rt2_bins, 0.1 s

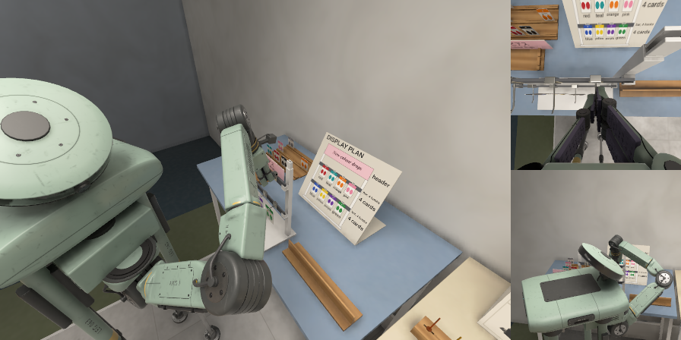R 388 400 277, 15 33 -93, 87 -50 -3, 1. Base. Camera 681 -103 747, -44 67 -60, 86 51 -7

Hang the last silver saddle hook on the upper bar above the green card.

0 128 128 126 128 128 128 255 128 128 128
